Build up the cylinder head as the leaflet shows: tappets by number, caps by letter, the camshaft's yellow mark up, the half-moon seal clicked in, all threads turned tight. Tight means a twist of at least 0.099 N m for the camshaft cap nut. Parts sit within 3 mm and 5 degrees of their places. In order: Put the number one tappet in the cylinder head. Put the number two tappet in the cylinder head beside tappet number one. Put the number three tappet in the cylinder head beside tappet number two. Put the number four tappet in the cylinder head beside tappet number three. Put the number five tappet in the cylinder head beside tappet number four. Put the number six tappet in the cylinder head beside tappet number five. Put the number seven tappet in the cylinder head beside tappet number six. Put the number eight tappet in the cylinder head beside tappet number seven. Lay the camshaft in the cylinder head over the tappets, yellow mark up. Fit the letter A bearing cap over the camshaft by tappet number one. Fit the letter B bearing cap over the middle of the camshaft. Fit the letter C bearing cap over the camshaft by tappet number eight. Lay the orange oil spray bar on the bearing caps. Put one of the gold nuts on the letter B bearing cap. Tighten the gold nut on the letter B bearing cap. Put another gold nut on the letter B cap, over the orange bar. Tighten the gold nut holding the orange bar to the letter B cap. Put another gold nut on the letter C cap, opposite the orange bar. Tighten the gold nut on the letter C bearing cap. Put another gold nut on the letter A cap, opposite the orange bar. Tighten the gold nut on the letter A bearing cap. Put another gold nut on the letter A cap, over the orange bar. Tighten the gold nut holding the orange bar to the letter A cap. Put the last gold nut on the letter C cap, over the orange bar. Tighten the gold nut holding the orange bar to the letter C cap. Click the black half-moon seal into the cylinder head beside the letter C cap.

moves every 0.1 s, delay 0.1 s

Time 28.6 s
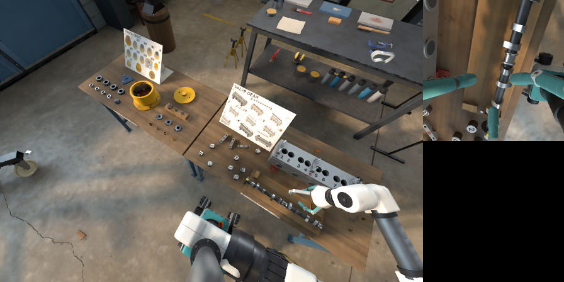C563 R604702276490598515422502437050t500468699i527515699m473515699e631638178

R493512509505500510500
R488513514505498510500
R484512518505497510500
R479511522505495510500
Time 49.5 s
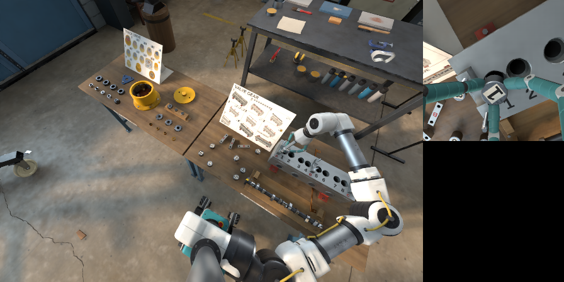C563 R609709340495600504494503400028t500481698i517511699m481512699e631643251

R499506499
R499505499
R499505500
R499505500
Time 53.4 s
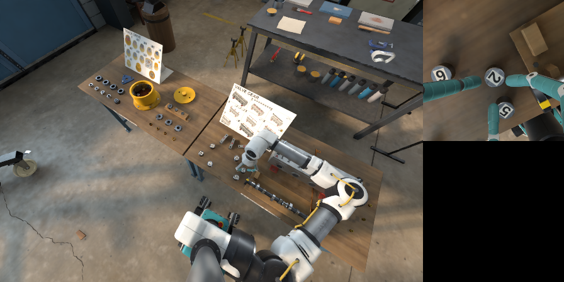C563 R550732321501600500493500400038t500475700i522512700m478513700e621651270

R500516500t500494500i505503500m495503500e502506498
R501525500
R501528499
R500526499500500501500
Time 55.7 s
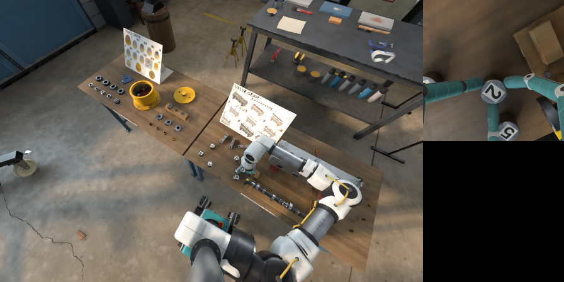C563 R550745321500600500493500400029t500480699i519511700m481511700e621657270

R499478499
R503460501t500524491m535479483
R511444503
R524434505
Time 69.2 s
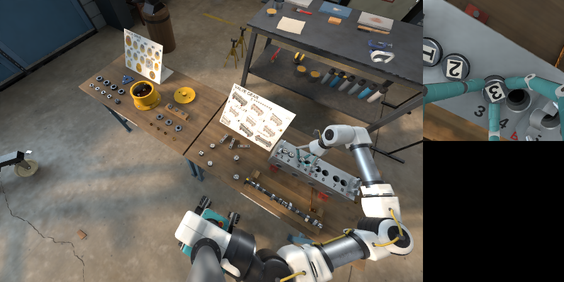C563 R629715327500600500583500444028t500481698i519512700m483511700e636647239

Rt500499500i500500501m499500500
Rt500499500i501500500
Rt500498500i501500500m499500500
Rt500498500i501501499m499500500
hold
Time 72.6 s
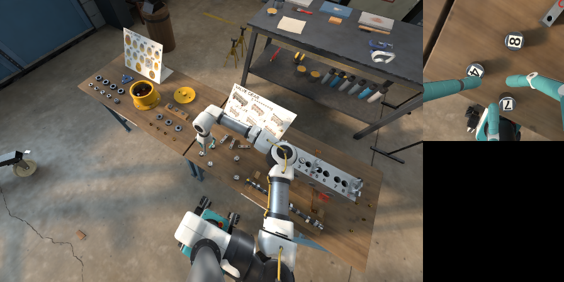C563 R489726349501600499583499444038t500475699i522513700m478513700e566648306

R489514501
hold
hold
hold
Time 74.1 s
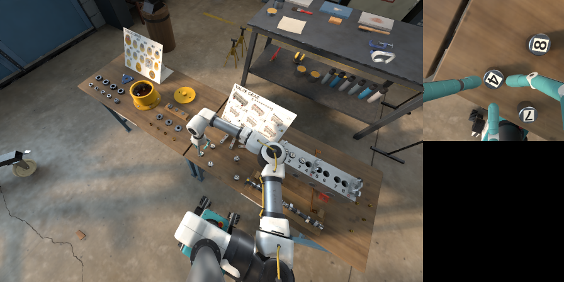C563 R484732351500600500583500444039t500474699i523513700m478513700e561652308

R498528500497500497500t500498500
R498526500498500497500
R498522500498500498500
R499514499
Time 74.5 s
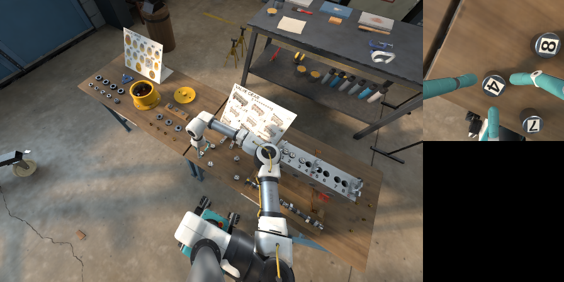C563 R483741350504600497583496444049t500469699i527516700m473515700e557656308

R499507499
R500502499
hold
hold
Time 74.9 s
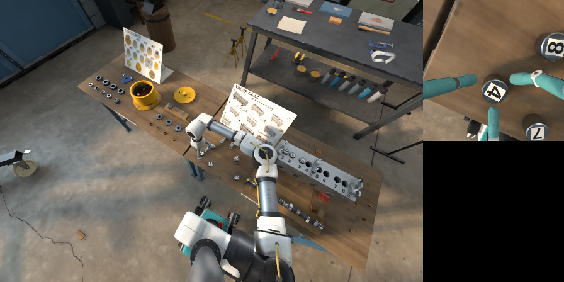C563 R483745350504600496583494444050t500469699i527516700m473516700e556658308

Rt500505500i495497500m505497500
hold
Rt500505500i495497500m505497500
Rt500505500i495497500m505497500
Rt500505500i495497500m505497500
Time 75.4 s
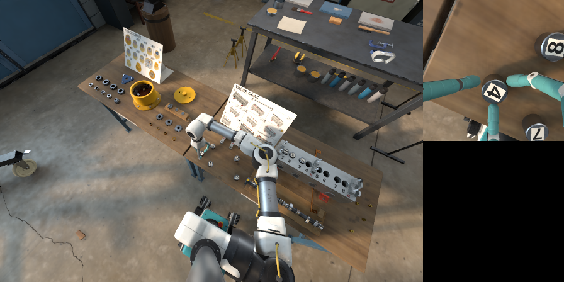C563 R483745350504600496583494444039t500474699i522513700m478513700e556659308

Rt500505500i495497500m505497500
Rt500505500i499500499m501500499
Rt500505498i492495497m508495497
Rt500515495i478488492m522488492
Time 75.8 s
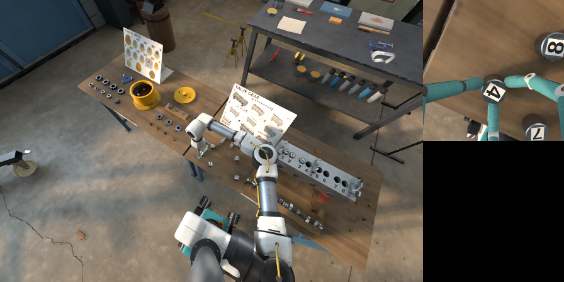C563 R483745350504600496583494444032t500479700i520512700m480511700e556658308

Rt500524491i466480485m534480485
R500491499t500526490i464479483m536480483
R500478499m535481484
R511464497
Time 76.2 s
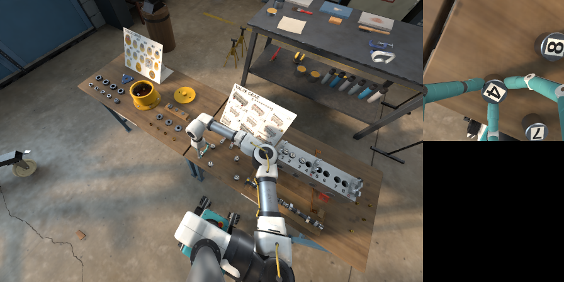C563 R484744350504600496583494444028t500481698i519511699m482510699e556658308

R530457493
R552456489500500499500
R569459486
R577461485
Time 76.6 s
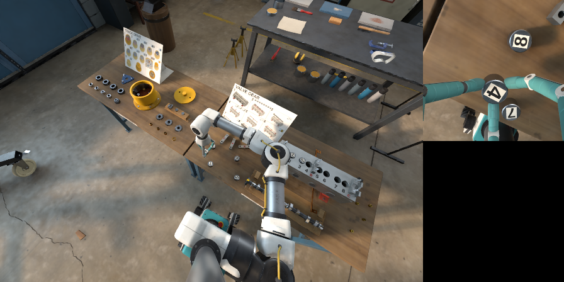C563 R491733349505600497583494444028t500481698i518511699m482510699e565651307

R581463484
R581464484
R582464484
R581465483
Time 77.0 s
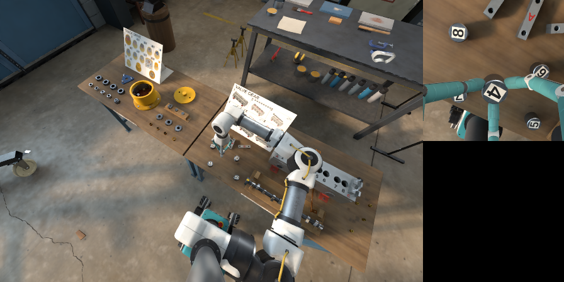C563 R520720343505600497583495444028t500481698i518512699m482510699e587644298

R581464484
R580464484
R580464484
R580465484e545484449
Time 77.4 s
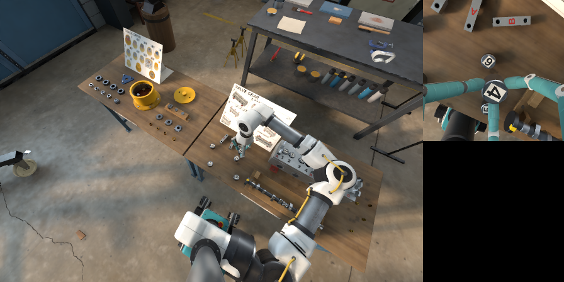C563 R546708338505600497583495444028t500481698i518512699m482510699e607639284

R580466484
R581467485
R581469484
R583472484
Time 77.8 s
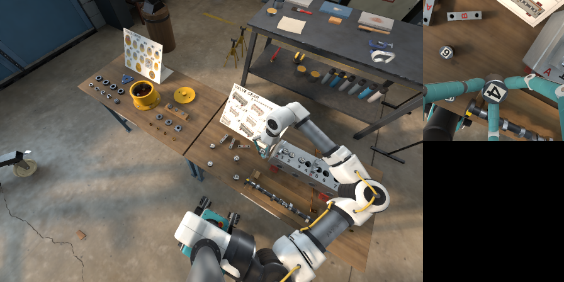C563 R572698333505600497583494444028t500481698i518512699m482510699e621634267

R584475483
R585479483
R585483483t500524491i465478483m536481483
R586489483e516502459
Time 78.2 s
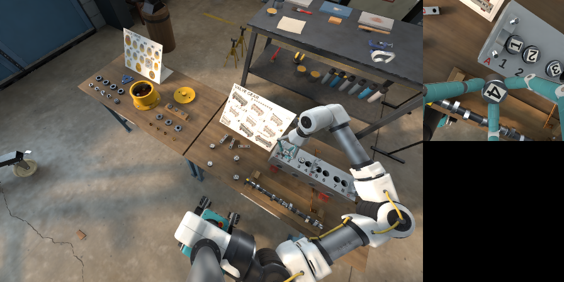C563 R600690328505600497583494444028t500481698i518512699m482510699e629634251

R586493484e513502464
R580507484
R568527487
R548544490
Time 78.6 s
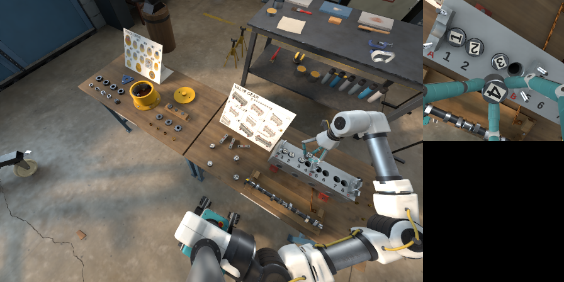C563 R627690323505600497583494444028t500481698i519511699m483511699e634635240

R528550495
R511540497
R502524499
hold
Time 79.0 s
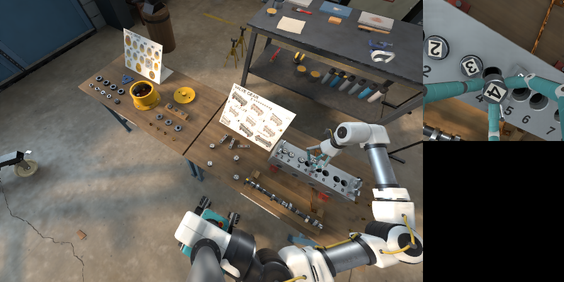C563 R637705321505600496583494444028t500481698i519511699m483511699e635641235

hold
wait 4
R497498500
hold
hold
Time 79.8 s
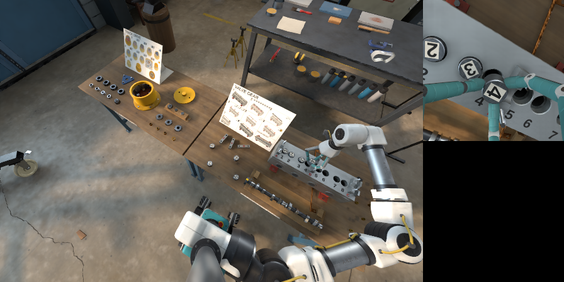C563 R637707321505600497583494444028t500481698i519511699m483511699e636642235

hold
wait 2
R498501499
R498503499
R499505499
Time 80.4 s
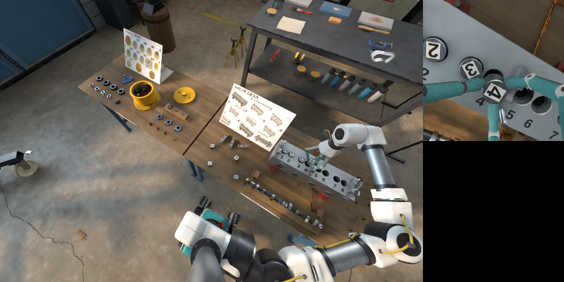C563 R637707321505600497583494444028t500481698i519511699m483511699e636642235

R499506500
R499506500t500523492i464479483
R498506500
R498505499
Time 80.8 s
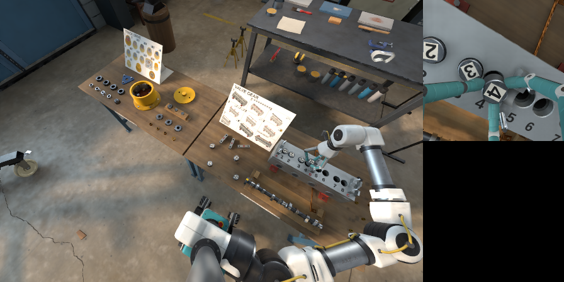C563 R637709321505600497583494444028t500481698i519511699m483511699e636643235

R498505499
R499505499
R499505500
R499504500
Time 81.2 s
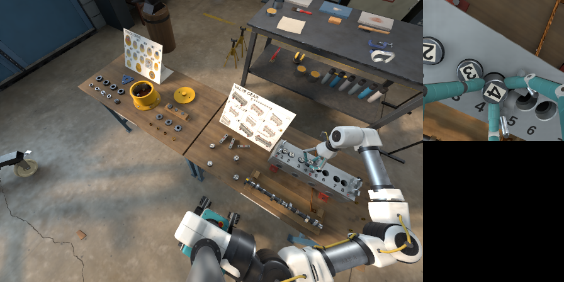C563 R637711321505600497583494444028t500481698i519511699m483511699e636644235

R498502500
hold
hold
hold
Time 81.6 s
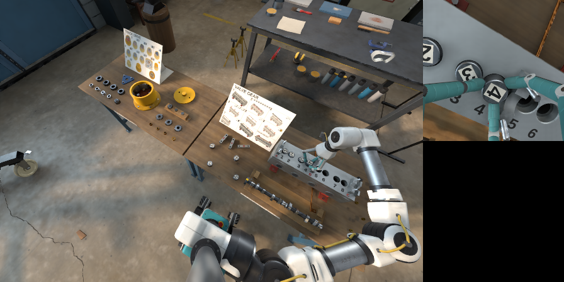C563 R637713321505600497583494444028t500481698i519511699m483511699e636645235

Rt500516495i474485490m526486490
Rt500505499i492495498m508496498
Rt500499500i501500500m499500500
Rt500499500i501501500m499501500
Rt500498500i501501500m499501500
Ri501500500m499500500
Rt500498500
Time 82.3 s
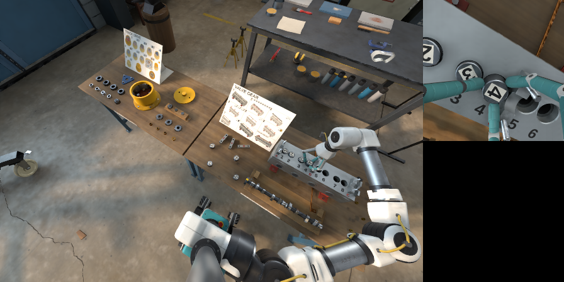C563 R637713321505600497583494444033t500479698i521513700m480512700e636645235

Ri501500499
R499496499t500498500
R498484499500501500500
R496469499m499501499
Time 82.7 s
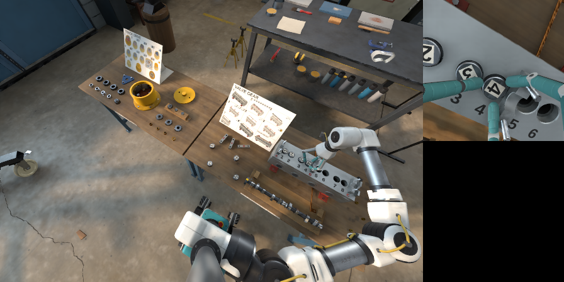C563 R637712321505600497583494444035t500478698i522513699m480512700e636645235

R486452498501504500500t500499501e498481501
R472445496501509500500t500498501m499501500
R450457494501517500500
R432475492501524500500
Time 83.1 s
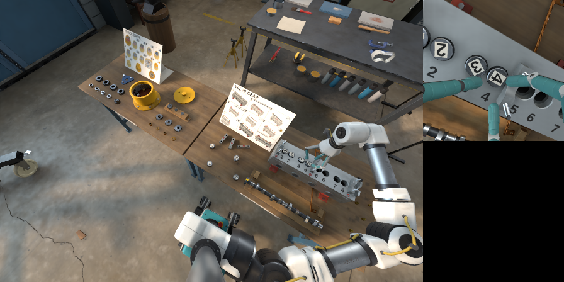C563 R635703321505600497581494442037t500476699i522513699m479513699e635639235

R420498490501531500500
R416513489502536501500
R416523489502540501500e497503513
R417528490502543501500
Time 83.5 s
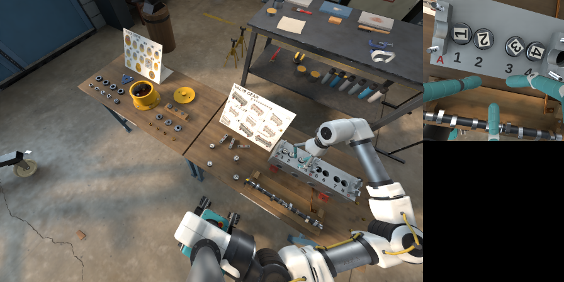C563 R611696318505600498559495419038t500475699i522513699m478513700e635637237

R418530490502545502500
R418532490502545502500
R419534490502545502500
R419534490502544502500
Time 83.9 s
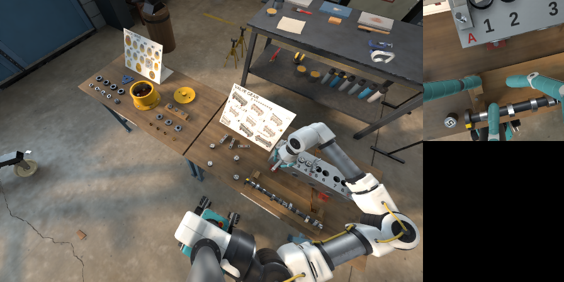C563 R584706316503600499514498401038t500475699i522513699m478513700e633639245

R419535490502542502500
R420535490501539502500e477509546
R421534490501534502500
R427533490501528502500
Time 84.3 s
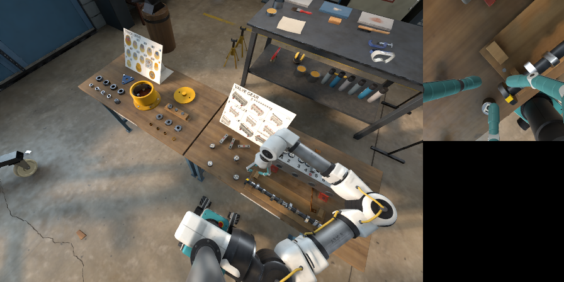C563 R562716314501600500473500404038t500475699i522513699m478513700e627642259

R444534492501519501500
R464533494500511501500
R482523497
hold
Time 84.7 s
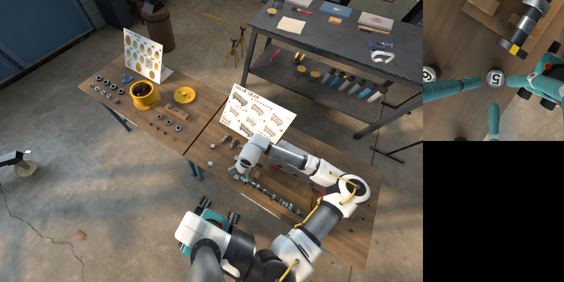C563 R539729311500600500445500417038t500475699i522513699m478513700e618646273

R497503500
hold
hold
hold
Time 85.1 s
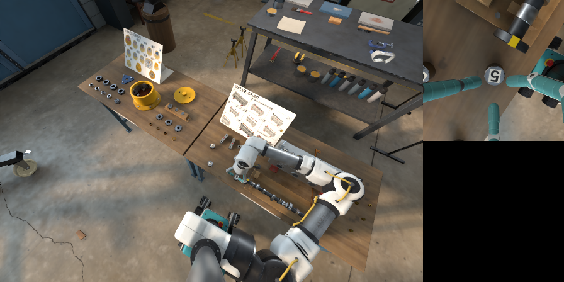C563 R537732310500600500443500418038t500475699i522513699m478513700e617648275

hold
R500508498501500500500t500496500i503501500m496501500
R502517498502500501500t500493500i505503500m494503500
R503526497503500501500
R503528498504500501500
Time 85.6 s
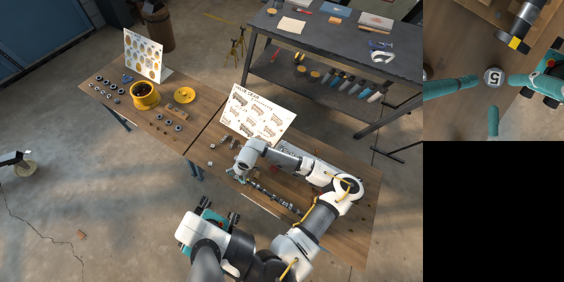C563 R538734310499600501443500418044t500471699i525514699m475514700e618649274

R502527498504500501500
R500523498504500501500
R499515499
hold
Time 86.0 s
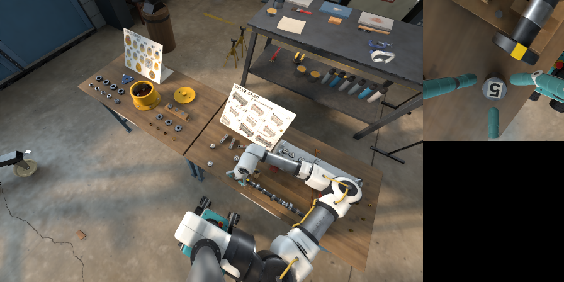C563 R539744310498600505443503418051t500468699i527516699m472516700e620654272

hold
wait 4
R500500499
hold
hold
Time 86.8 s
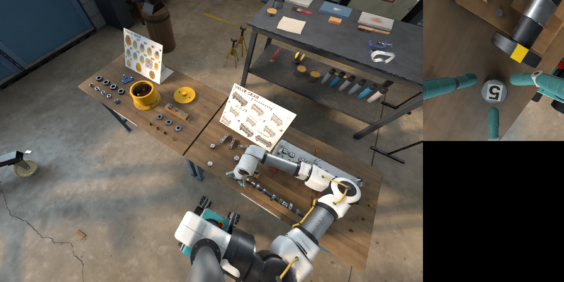C563 R539745310498600506443504418051t500468699i527516699m472516700e620656272

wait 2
Rt500504500i496498500m505497500
hold
Rt500504500i496498500
Rt500504500i497498500m505497500
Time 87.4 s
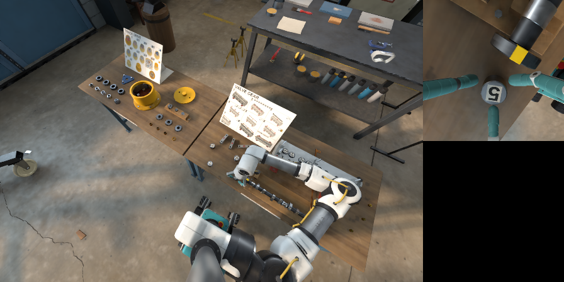C563 R539746310498600506443504418044t500471699i524515699m476514700e620656271

Rt500504500i497498500m505497500
Rt500504500i497498500
Rt500504501i497498501m505497500
Rt500504501i497498501m505497500
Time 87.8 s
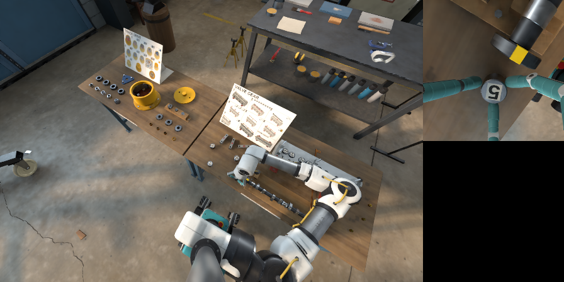C563 R539746310498600506443504418034t500476699i521512699m481511700e620656271

Rt500501500i500499500m501499500
Rt500510496i487492495m513492495
Rt500520492i474485489m526485488
Rt500528489i465480484m535480483
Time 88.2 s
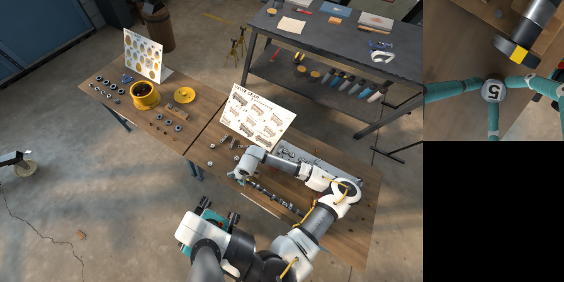C563 R539746310498600506443504418030t500479699i520511699m483510700e620656271

R498491500t500526490e501493499
R499477500t500525491e503485497
R502457500500499500500t500521493i470481486m530482486e506475492
R509439500500498500500t500516495i476484490m524486490e512467483
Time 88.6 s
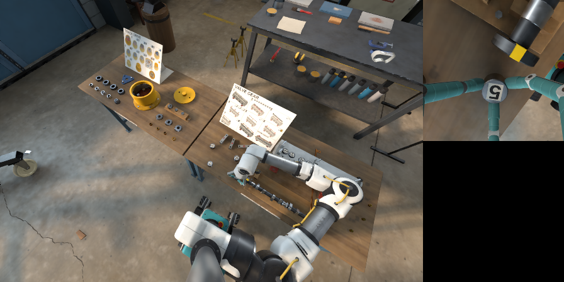C563 R539742310498600506443504418028t500481698i519512699m484510699e620654271

R525432500500496500500
R546436501499494500500t500517495i474484489m525485489
R565445502499492500500t500521493i470482487m529483487
R577453503499490500500t500523492i467480485m532481485
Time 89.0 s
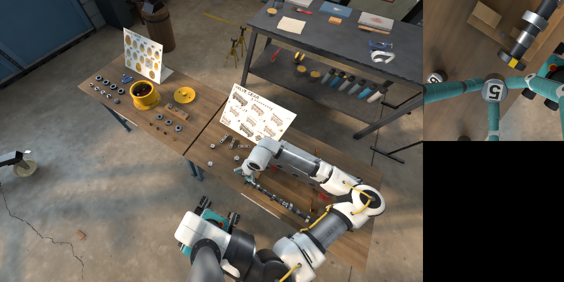C563 R549722310497600506447504415028t500480698i519512699m484510699e625643264

R582459503500489500500t500525491i466480484m534481484
R584462503500488499500
R585464503500488499500e517495443
R585465503499487499500
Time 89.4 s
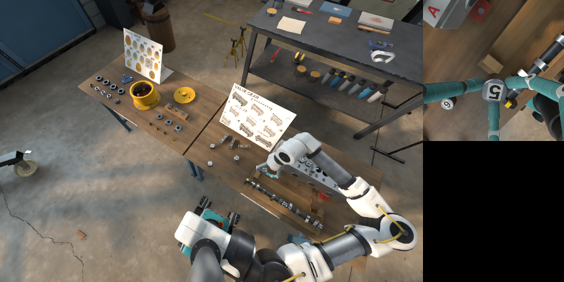C563 R575708311496600505458503409028t500480698i519512699m484510699e634641243

R585466503499487499500
R585467503500487499500
R586469503500487499500
R587471502500487499500
